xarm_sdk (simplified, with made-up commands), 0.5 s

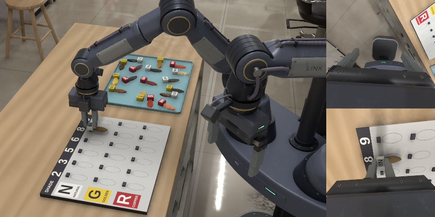R 478 -446 885, 0 0 -100, -68 73 0, 19. L 432 109 1153, 0 0 -100, 0 -100 0, 110. Camera 952 540 1748, -49 -63 -59, -80 59 3
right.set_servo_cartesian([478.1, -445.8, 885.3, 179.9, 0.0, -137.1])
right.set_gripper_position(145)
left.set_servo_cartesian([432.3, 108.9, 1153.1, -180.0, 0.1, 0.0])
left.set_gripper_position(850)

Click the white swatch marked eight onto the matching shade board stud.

right.set_servo_cartesian([477.6, -444.7, 865.5, 179.9, 0.0, -137.0])
right.set_gripper_position(0)
left.set_servo_cartesian([431.7, 109.5, 1153.2, -180.0, 0.1, 0.0])
